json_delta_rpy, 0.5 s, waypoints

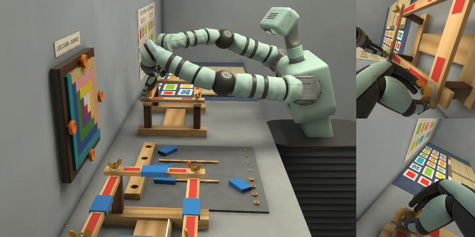R 718 -140 185, 36 0 -93, -8 -100 -3, 21, tips 13 22 105, 18 56 105, 4 56 105. L 715 158 183, 37 -1 -93, 24 97 9, 22, tips 13 -22 105, 18 -56 105, 3 -56 105. Base. Camera 487 1716 625, 6 -94 -33, -100 -6 0

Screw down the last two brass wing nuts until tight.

{"right": {"position": {"x": -0.8, "y": -1.4, "z": -1.0}, "rotation": {"roll": 0.0, "pitch": 0.1, "yaw": 0.0}, "grip": 0.25, "thumb": {"thumb_x": 0.3, "thumb_y": -0.1, "thumb_z": 0.0}, "index": {"index_x": 0.0, "index_y": 0.1, "index_z": 0.0}, "middle": {"middle_x": -0.4, "middle_y": -0.7, "middle_z": -0.1}}, "left": {"position": {"x": 0.4, "y": -0.3, "z": -0.2}, "rotation": {"roll": 0.1, "pitch": 0.0, "yaw": 0.1}, "grip": 0.26, "thumb": {"thumb_x": -2.0, "thumb_y": -1.0, "thumb_z": -0.9}, "index": {"index_x": 0.1, "index_y": 0.0, "index_z": 0.0}, "middle": {"middle_x": 0.0, "middle_y": -0.1, "middle_z": 0.0}}, "base": {"forward": 0.0, "left": -0.1, "turn_left": 0.0}}
